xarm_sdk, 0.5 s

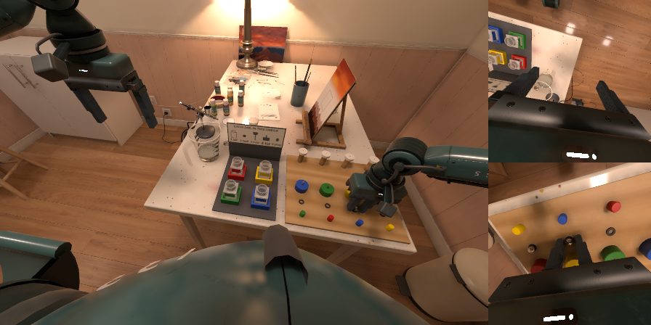R 407 -265 24, 0 0 -100, 2 100 0, 23. L 390 314 270, 0 0 -100, 0 100 0, 110. Base. Camera 107 13 492, 66 11 -74, 16 -99 0
right.set_servo_cartesian([407.2, -264.6, 23.9, -179.8, -0.2, 178.9])
right.set_gripper_position(179)
left.set_servo_cartesian([389.7, 313.9, 270.4, -180.0, 0.0, -180.0])
left.set_gripper_position(850)
base.move(0.0, 0.0, 0.0)

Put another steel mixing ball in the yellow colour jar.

right.set_servo_cartesian([407.2, -264.7, 26.9, -179.8, -0.2, 178.9])
right.set_gripper_position(71)
left.set_servo_cartesian([389.7, 314.0, 270.4, -180.0, 0.0, -179.9])
base.move(0.0, -0.1, 0.0)
